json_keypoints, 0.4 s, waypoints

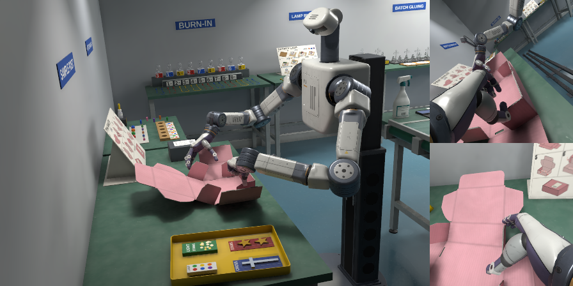R 575 -125 891, -3 68 -73, 97 -14 -18, 96, tips 15 -14 121, 21 109 122, 4 109 124, -12 110 120, -28 107 100. L 457 89 885, 1 -39 -92, -1 92 -39, 15, tips 17 -23 105, 18 -64 107, 6 -43 74, -10 -40 66, -21 -39 60. Base. Camera 815 1592 1544, -16 -94 -31, -98 19 -7
{"right": {"points": [578.9, -206.6, 979.2, 518.6, -116.8, 901.3, 631.6, -133.5, 880.9], "thumb": [14.9, -14.3, 121.2], "index": [21.1, 108.8, 122.4], "middle": [3.8, 109.3, 123.6], "ring": [-12.4, 109.8, 120.1], "little": [-27.9, 106.9, 100.4]}, "left": {"points": [455.2, 135.8, 995.1, 456.5, 105.5, 877.7, 456.8, 72.8, 891.5], "thumb": [17.2, -23.3, 104.9], "index": [17.8, -64.2, 107.3], "middle": [6.4, -43.3, 73.8], "ring": [-9.9, -40.3, 66.1], "little": [-21.4, -38.8, 59.8]}, "base": [0.0, 0.0, 0.000]}

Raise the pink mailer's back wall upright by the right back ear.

{"right": {"points": [548.5, -200.6, 985.0, 488.2, -110.8, 907.1, 601.2, -127.6, 886.7], "thumb": [15.1, -14.9, 121.1], "index": [21.1, 108.7, 122.2], "middle": [3.8, 109.8, 123.6], "ring": [-12.5, 109.6, 119.9], "little": [-27.9, 107.7, 100.0]}, "left": {"points": [454.1, 135.6, 990.7, 455.0, 107.2, 872.5, 455.4, 71.6, 887.3], "thumb": [18.0, -20.8, 106.3], "index": [17.8, -64.1, 107.2], "middle": [6.4, -43.7, 72.9], "ring": [-10.0, -40.5, 66.1], "little": [-21.1, -38.7, 59.8]}, "base": [0.0, -0.1, 0.000]}
